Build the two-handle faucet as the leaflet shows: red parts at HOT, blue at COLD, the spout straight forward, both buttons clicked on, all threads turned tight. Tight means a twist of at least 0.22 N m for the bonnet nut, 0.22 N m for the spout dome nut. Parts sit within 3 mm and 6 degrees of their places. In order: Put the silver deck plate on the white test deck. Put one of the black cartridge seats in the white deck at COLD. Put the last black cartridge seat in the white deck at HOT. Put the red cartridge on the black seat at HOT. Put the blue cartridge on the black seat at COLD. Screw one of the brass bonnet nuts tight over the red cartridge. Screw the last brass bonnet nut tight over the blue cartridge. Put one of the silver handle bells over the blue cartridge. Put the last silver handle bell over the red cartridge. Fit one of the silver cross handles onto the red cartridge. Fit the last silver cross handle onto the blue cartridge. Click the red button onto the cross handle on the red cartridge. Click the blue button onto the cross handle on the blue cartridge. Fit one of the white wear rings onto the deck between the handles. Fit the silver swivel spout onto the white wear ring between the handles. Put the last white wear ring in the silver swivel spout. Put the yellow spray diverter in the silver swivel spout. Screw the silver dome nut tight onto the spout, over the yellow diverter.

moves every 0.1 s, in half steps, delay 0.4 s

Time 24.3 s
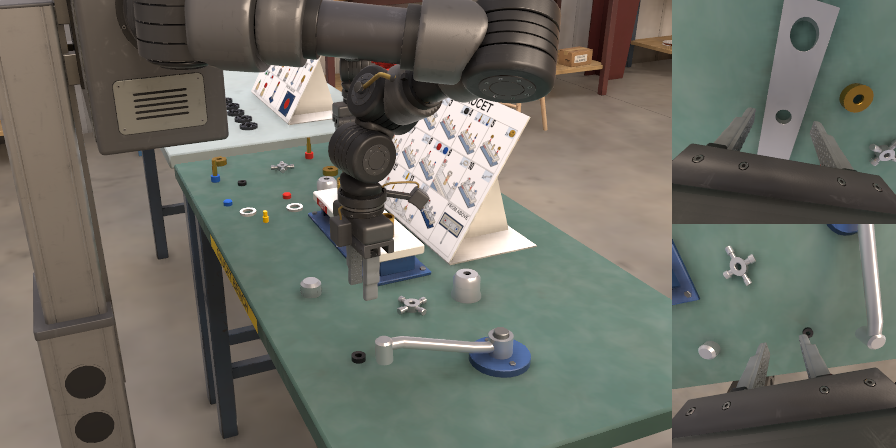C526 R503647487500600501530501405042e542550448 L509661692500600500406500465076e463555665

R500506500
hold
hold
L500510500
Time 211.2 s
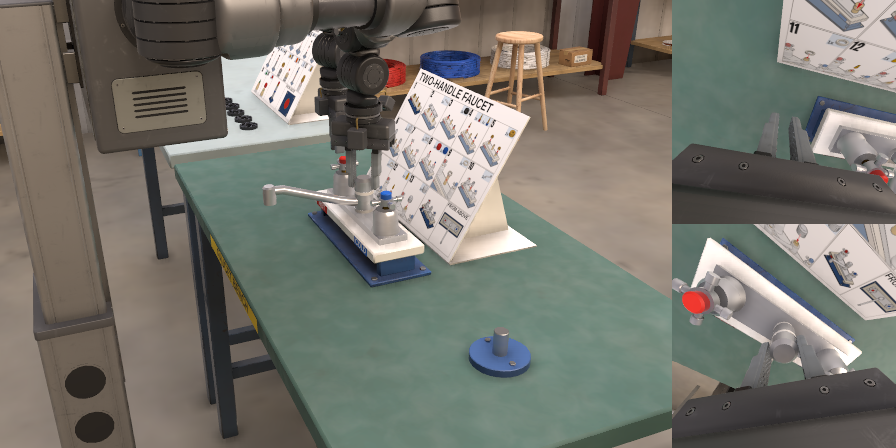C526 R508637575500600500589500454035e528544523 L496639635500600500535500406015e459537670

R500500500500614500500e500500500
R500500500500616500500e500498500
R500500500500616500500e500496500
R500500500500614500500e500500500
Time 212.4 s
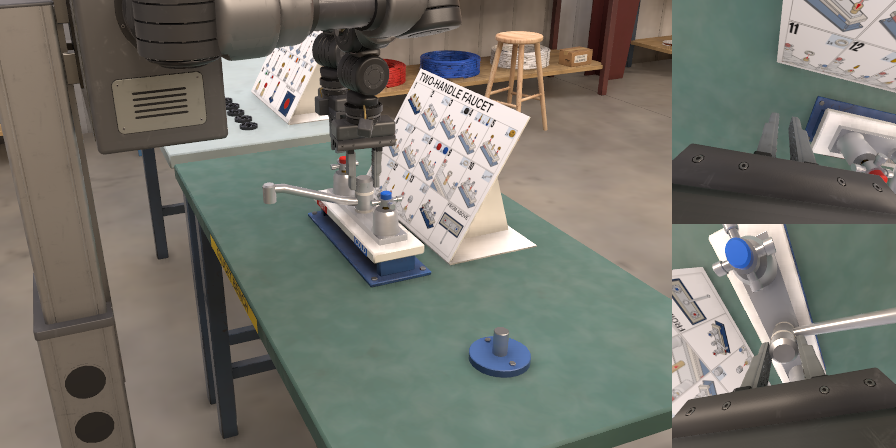C526 R508637575500600500401500488035e528544523 L496639635500600500535500406015e459538670

R500500500500506500500
hold
hold
R501500499500502500510
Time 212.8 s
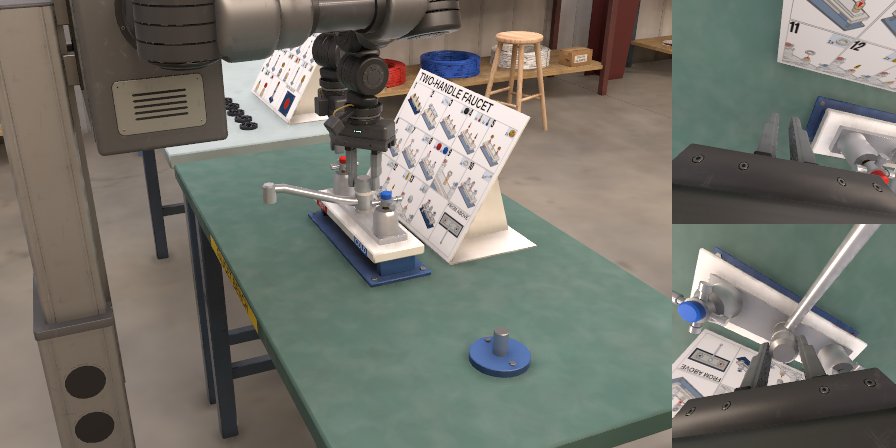C526 R508637575500600500412500548036e528545523 L496639635500600500535500406015e458538670

R501500499500502500508
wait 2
R500496500
R499476501
R499452499500496500500e503448500
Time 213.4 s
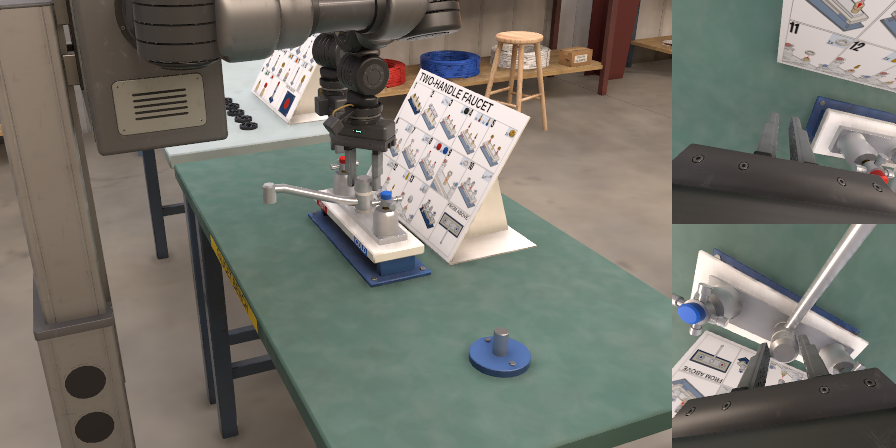C526 R508637575500600500412500548043e528545523 L496639635500600500535500406015e458538670

R502428485500478500500e508420488
R506414468500454500500e514412471
R510422442500422500500e522420450
R517438417500396500500e531426426
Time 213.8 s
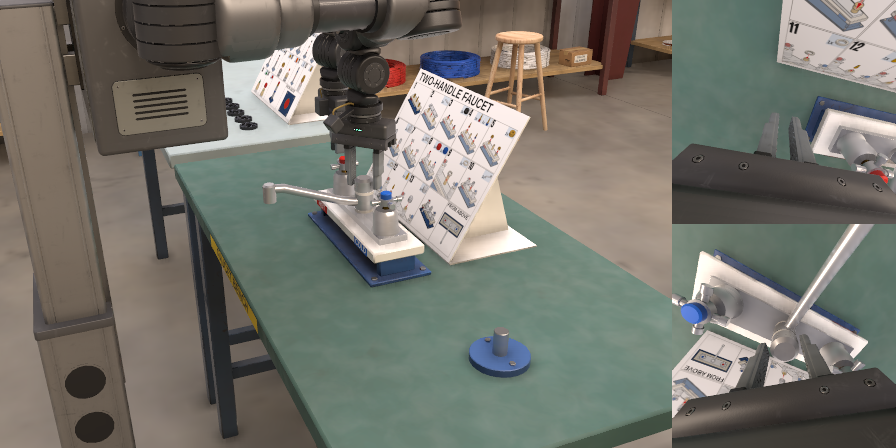C526 R508635575500600500413500549043e528544523 L496639635500600500535500406015e458538670

R520460400499384501500e532442417
R522474393499380501500e531456410
R521486392499378501500e529468407
R520494391500380500500e525476402
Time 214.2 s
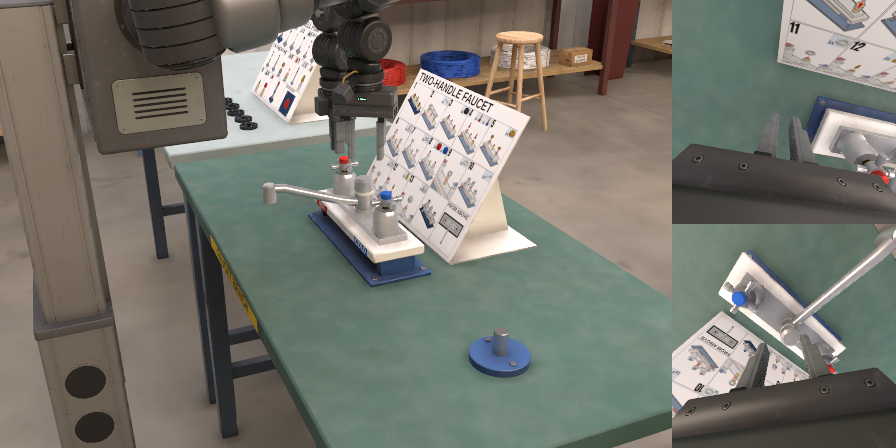C526 R509619569501600501402501517043e531527517 L496639635500600500535500406015e459538670

R521496392499382499500
R521500392499382499500
R521508395499384501500
R519518405499394501500
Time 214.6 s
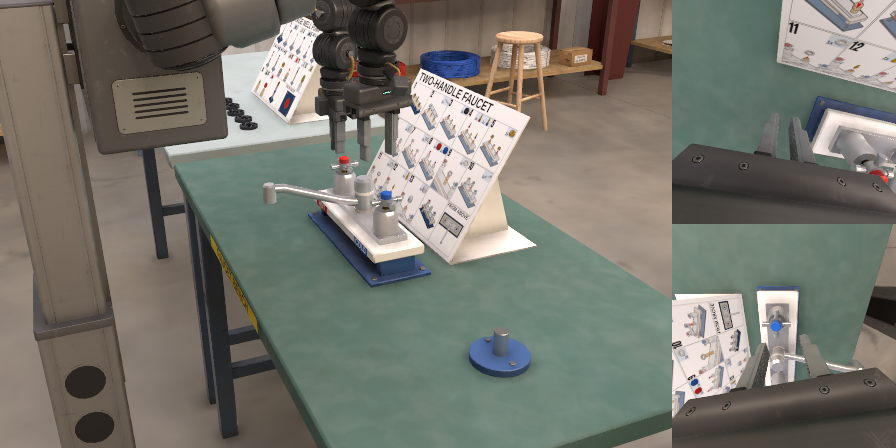C526 R514613547500600501423501436043e538517498 L496639635500600500535500406015e459538670

R512530438500426500500
R506536471499460499500
R502524493
hold
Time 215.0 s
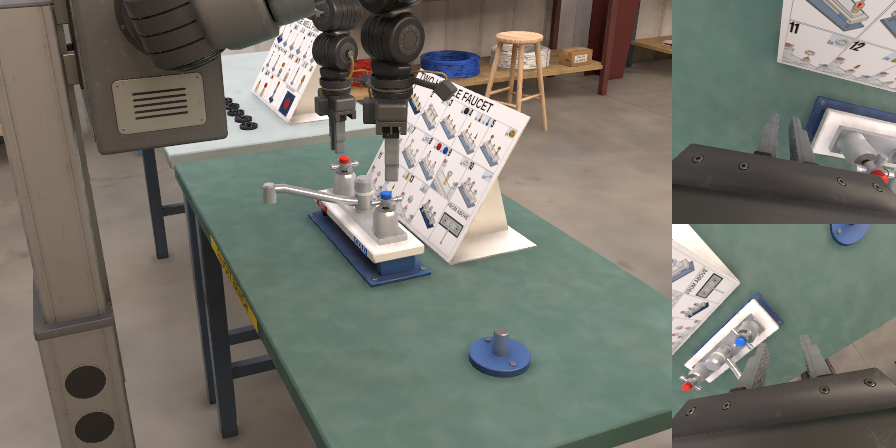C526 R517613527501600501489501401043e542515476 L496639635500600500535500406015e458538670

R499500501500500500500
R499500499
hold
hold
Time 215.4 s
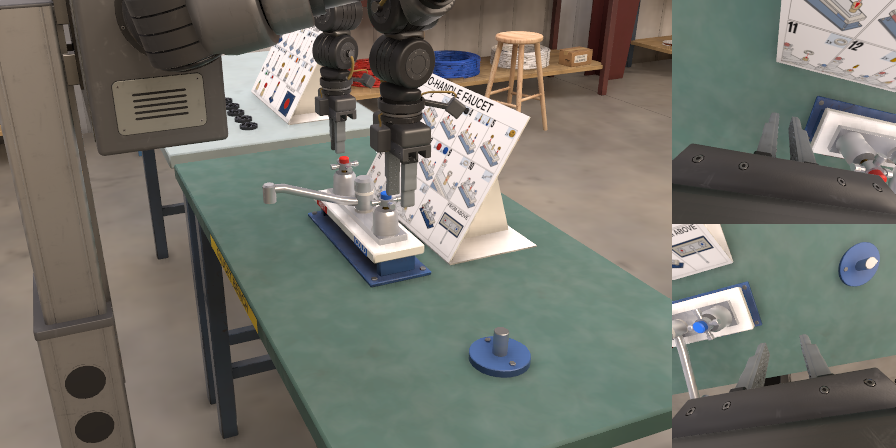C526 R520619515500600500535500406043e543520468 L496639635500600500535500406015e458538670

hold
hold
hold
hold
